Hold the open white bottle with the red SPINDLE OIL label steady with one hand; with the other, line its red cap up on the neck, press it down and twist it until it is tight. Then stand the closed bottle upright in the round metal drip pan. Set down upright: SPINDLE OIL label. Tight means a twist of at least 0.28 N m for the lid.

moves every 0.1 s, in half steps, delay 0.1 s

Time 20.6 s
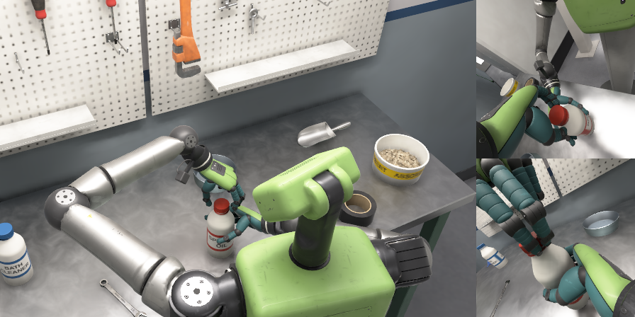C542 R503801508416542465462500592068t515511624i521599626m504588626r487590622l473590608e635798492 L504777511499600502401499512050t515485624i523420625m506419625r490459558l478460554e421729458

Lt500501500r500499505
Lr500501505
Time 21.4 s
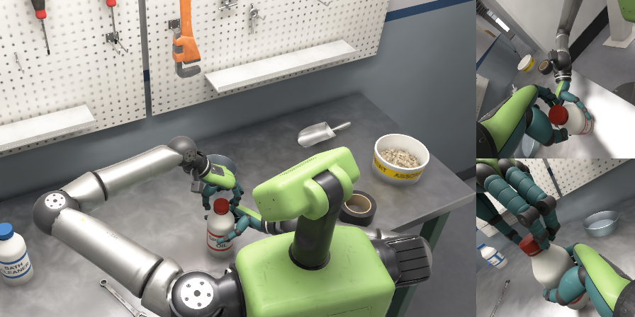C542 R503801508416542465461500592068t515511624i521599626m504588626r487590622l473590608e635798492 L503777511498600502406498465052t515486624i523420625m506419625r490460566l478461559e418725451

L501500498502422501500e503450482
L500500500501424498500e511454494
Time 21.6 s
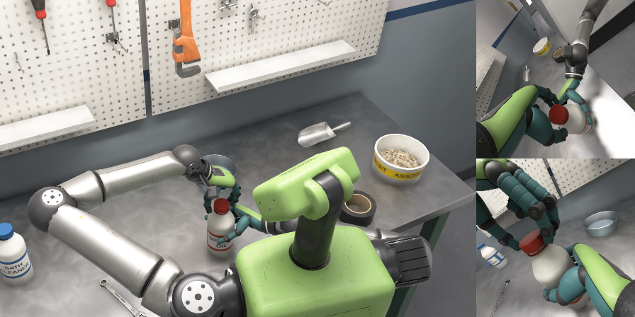C542 R503801508416542465461500592068t515511624i521599626m504588626r487590622l473590608e635798492 L503777510497600501421498439052t515486624i523420625m506419625r490460566l478461559e417718447

L502500501501426498500e519456506
L500500500502424501500e526462521
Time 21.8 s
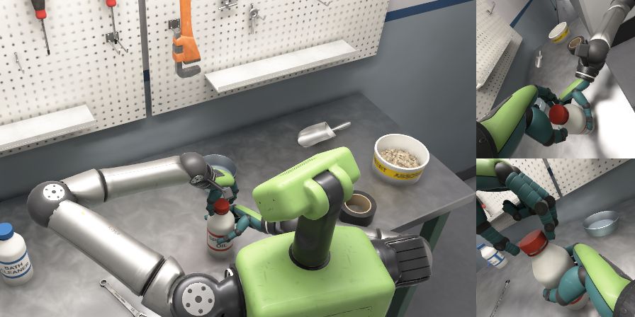C542 R503801508416542465461500592068t515511624i521599626m504588626r487591622l473590608e635798492 L504777510498600500446499416052t515486624i523420625m506419625r490460566l478461559e419711447

L502500501502416501500e536468539
Rt503541489 L502500501502408501500e551468556
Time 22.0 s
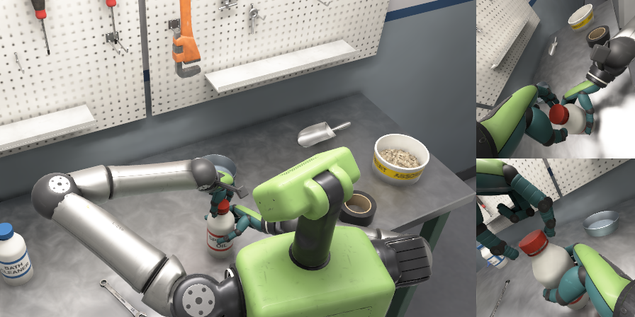C542 R503801508416542465461500592068t515511624i521599626m504588626r487591622l473590608e635798492 L504777510498600500465499406052t515486624i523420625m506419625r490460566l478461559e421709448

L502500501502404501500e566464566
L502500501502404501500e577466569
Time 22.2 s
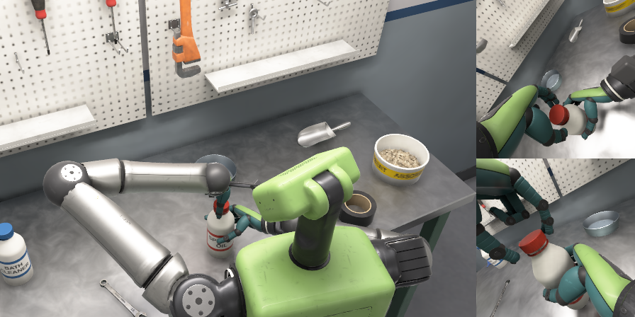C542 R503801508416542465461500592068t515511624i521599626m504588626r487590622l473590608e635798492 L504777510499600499509499400052t515486624i523420625m506419625r490460566l478461559e430704457

L504498502502404501500e582472569
L504498500500404500500e583478565
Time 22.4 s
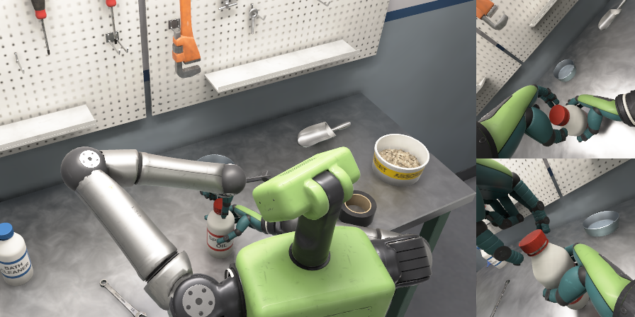C542 R503801508416542465461500592068t515511624i521599626m504588626r487590622l473590608e635798492 L504777510499600499544500410052t515486624i523420625m506419625r490460566l478461559e438701465

L503500499500418500500e572488551
L503500499499432502500e556494538
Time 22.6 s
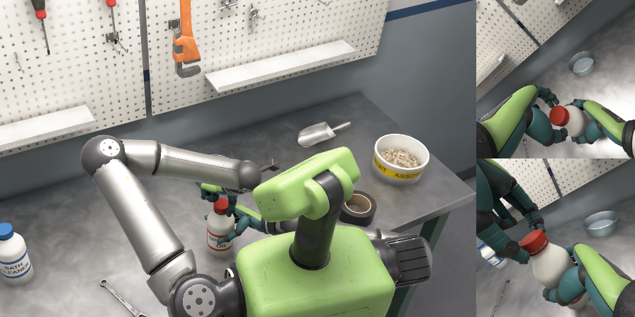C542 R503801508416542465461500592068t515511624i521599626m504588626r487590622l473590608e635798492 L505777510500600499565499424052t515486624i523420625m506419625r490460566l478461559e442700468

L503500499497458501500
hold
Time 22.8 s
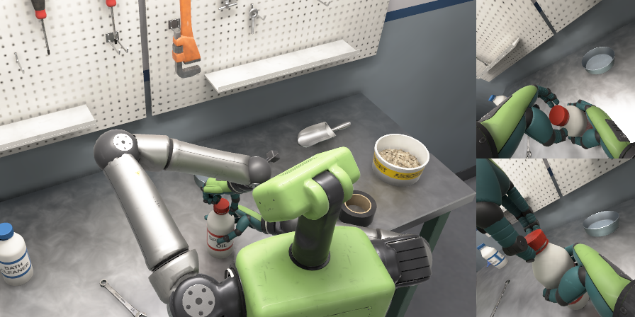C542 R503801508416542465461500592068t515511624i521599626m504588626r487590622l473590608e635798492 L505777510500600499581500441052t515486624i523420625m506419625r490460566l478461559e448699472

hold
hold
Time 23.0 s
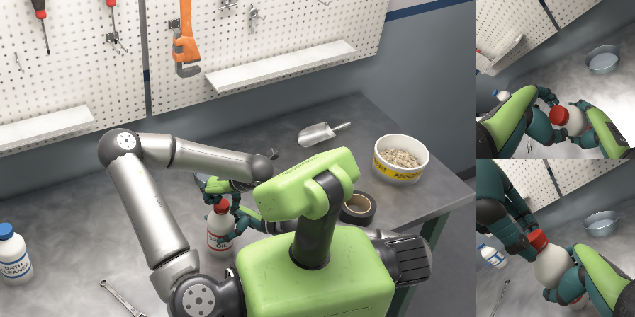C542 R503801508416542465461500592068t515511624i521599626m504588626r487590622l473590608e635798492 L505777510500600499582499443052t515486624i523420625m506419625r490460566l478461559e450699473

Lt500498500i500502500m500502500
Lt500495500i500505500m500505500
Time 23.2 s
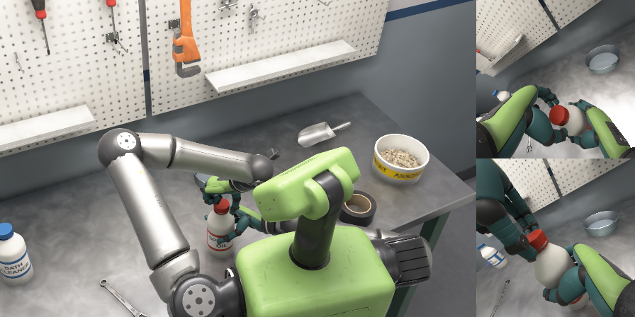C542 R503801508416542465461500592068t515511624i521599626m504588626r487590622l473590608e635798492 L505777510500600498582499443052t515486624i523420625m506419625r490460566l478461559e450699473

hold
Lt500496500i500505500m500505500
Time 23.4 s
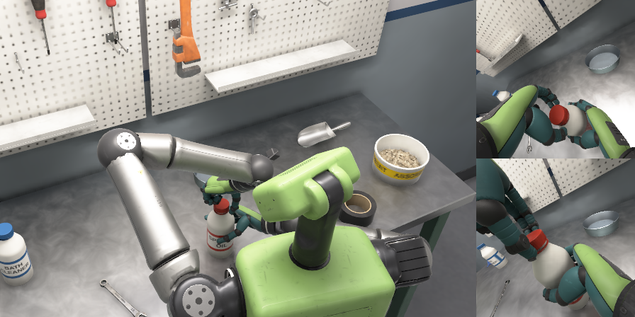C542 R503801508416542465461500592068t515511624i521599626m504588626r487590622l473590608e635798492 L505777510500600498582499443046t515484624i523423625m506422625r490460566l478461559e450699473

Lt500496500i500505500m500505500
Li500502500m500505500
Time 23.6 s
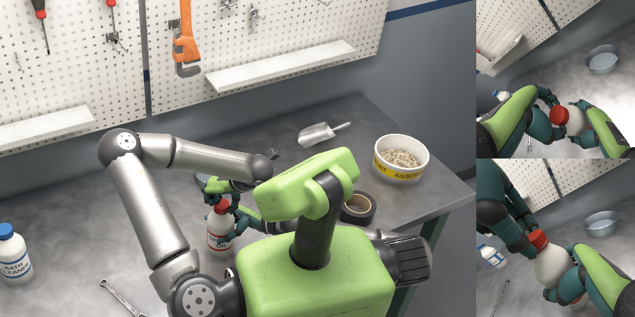C542 R503801508416542465461500592068t515511624i521599626m504588626r487590622l473590608e635798492 L505777510500600498582499443041t515482624i523425625m506425625r490460566l478461559e450699473

Lt500496500i500499500m500505500
L500500500t500496500i500499500m500499500
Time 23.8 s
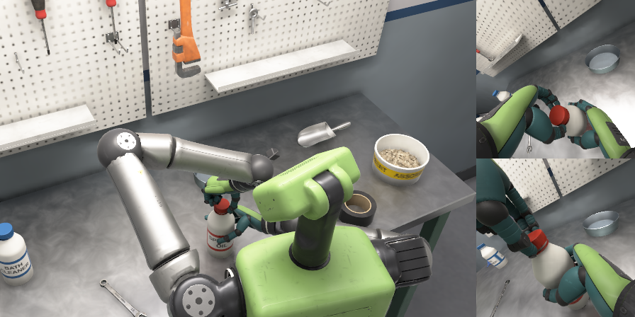C542 R503801508416542465462500592068t515511624i521599626m504588626r487590622l473590608e635798492 L505777510500600498582499443038t515479624i524425626m506428626r490460566l478461559e450699473

Lt500501500i500501500m500501500
Lt500490498i500507499m500507498r500500499
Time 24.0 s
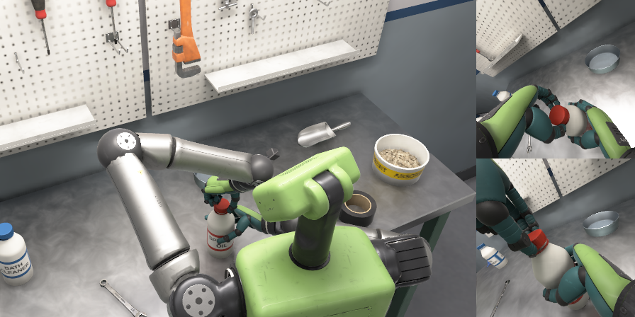C542 R503801508416542465462500592068t515511624i521599626m504588626r487590622l473590608e635798492 L505777510500600498582499443037t515478624i524425626m506427626r490460566l478461559e450699473

Lt502478494i499514498m499514496r500500497l501500497
Lt502474492i499514497m499514495
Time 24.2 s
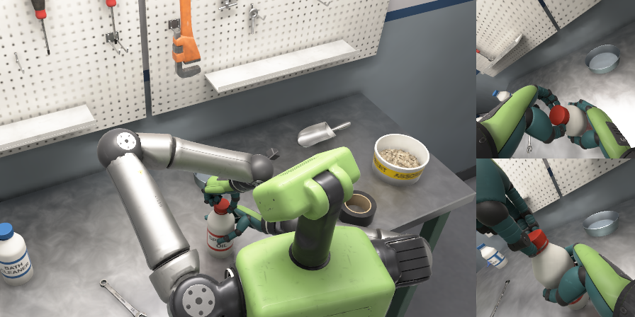C542 R503801508416542465461500592068t515511624i521599626m504588626r487590622l473590608e635798492 L505777510500600498582499443035t515478624i524427625m506428625r490460565l478461559e450699473

Lt502478494i499511497m500511496r500500497
L500500500500510500500t502477494i498512497m500512496r500500497l501499498
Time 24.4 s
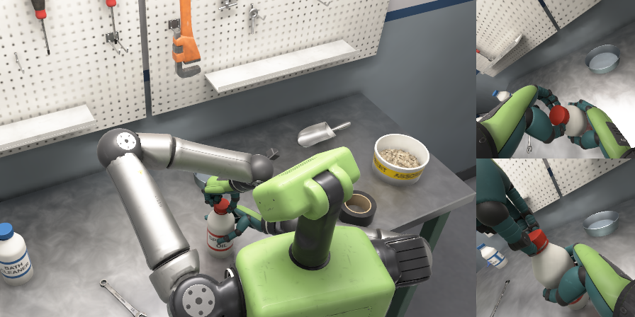C542 R503801508416542465461500592068t515511624i521599626m504588626r487590622l473590608e635798492 L505777510500600498582499443033t515477624i524428625m506429625r490460563l479461557e450699473

L500500500500522500500l501499498
L498500499500536500500r500500497l500499498
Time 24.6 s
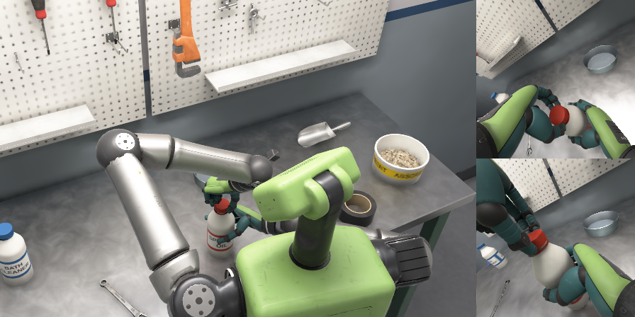C542 R503801508416542465461500592068t515511624i521599626m504588626r487590622l473590608e635798492 L505777510500600498579499439033t516477624i524428625m506429625r490460561l479460556e449699473

L498500499500550500500
L498500499500560500500r500499497l500500498e454504466
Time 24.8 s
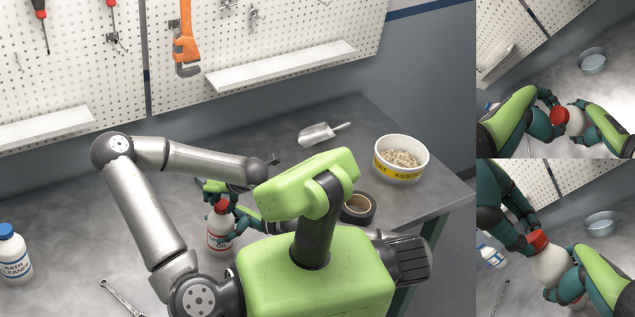C542 R503801508416542465462500592068t515511624i521599626m504588626r487590622l473590608e635798492 L505777510499600498568499427033t516477624i523428625m506429625r490460560l479460554e446700471

L498502499500564500500l500499498e450508460
L498502499500566500500t500477493r500499498e443516455
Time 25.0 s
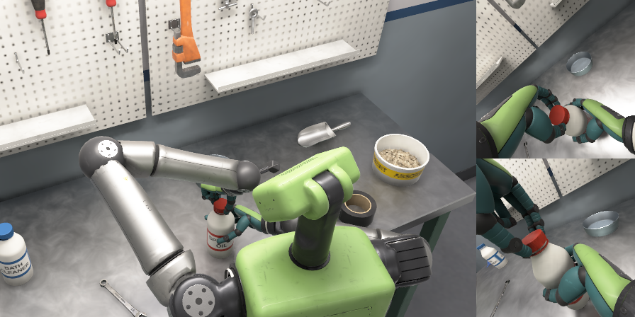C542 R503801508416542465462500592068t515511624i521599626m504588626r487590622l473590608e635798492 L505777510499600499550499413033t516477624i523428625m506429625r490459558l479460553e441700467

L498502499500566500500t500473492i499514497m500513496r499499498l500499498e441522454
L498502499498568499500t501470490i499516496m500515495e443526450
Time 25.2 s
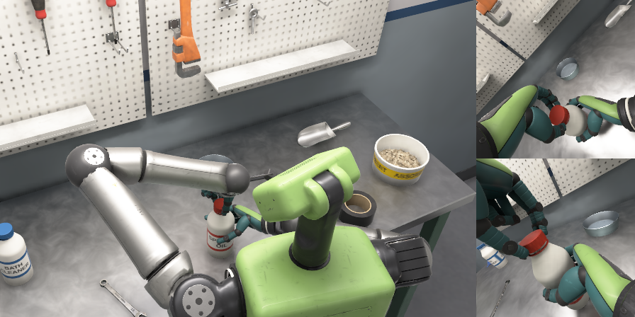C542 R503801508416542465462500592068t515511624i521599626m504588626r487590622l473590608e635798492 L504777510498600499526500404033t516477624i523428625m506429625r490459557l479459552e435702463

L498502499498568499500t502467488i498517496m500516494r500499499e447526450
L497502501498570499500r500498499e453528452
